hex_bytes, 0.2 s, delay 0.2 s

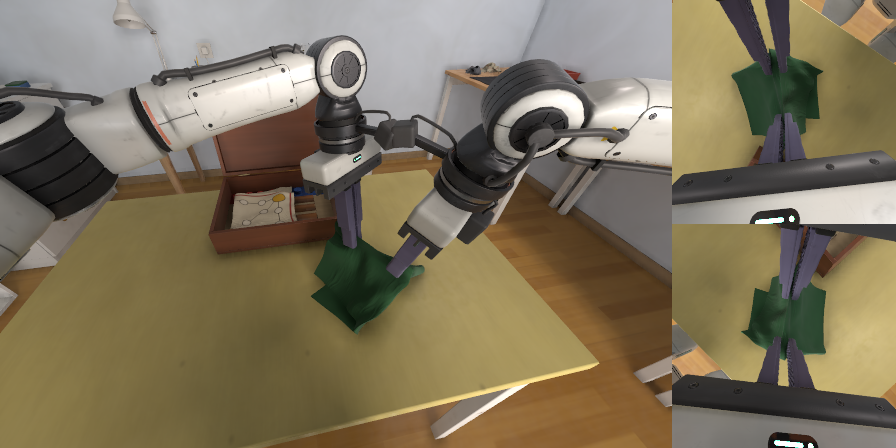R 101 318 259, -21 96 17, 64 1 77, 12. L 29 318 318, 12 99 -10, -64 0 -77, 4. Base. Head 0 42. Camera 432, 0 67 74, 100 0 0

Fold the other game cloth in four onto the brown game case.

86F80D7118028087A7F3A80781D6FF83D7F67A0FFF800800800800800
